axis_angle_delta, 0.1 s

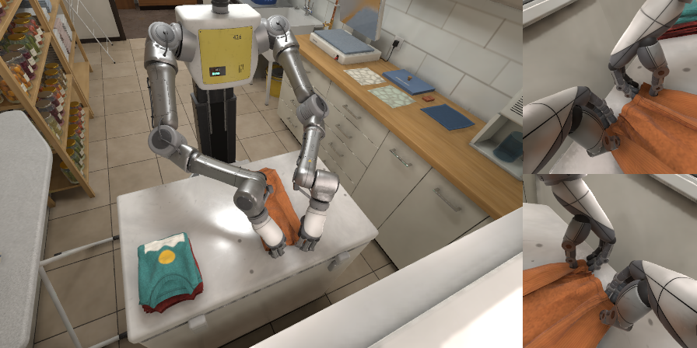R 791 -76 29, -8 8 -99, 95 31 -5, 23, tips 15 31 134, 25 70 136, 6 70 135, -11 71 131. L 812 24 27, -10 -6 -99, -84 54 5, 23, tips 15 -31 134, 25 -71 135, 6 -70 135, -11 -71 131. Base. Camera 1104 -337 829, -58 34 -74, 42 91 9

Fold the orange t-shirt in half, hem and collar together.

right position: -0.4 -0.1 -0.3; rotation: -0.29 0.95 -0.15 0.3; gripper: 1.3; thumb: 0.1 0.5 0.0; index: 0.0 -0.6 0.0; middle: 0.0 -0.5 0.0; ring: 0.0 -0.4 0.0
left position: -0.3 0.2 -0.2; rotation: 0.34 0.94 0.04 0.3; gripper: 1.5; thumb: 0.1 -0.5 0.0; index: 0.0 0.5 0.0; middle: 0.0 0.4 0.1; ring: 0.0 0.4 0.0
base: 0.0 0.0 0.0
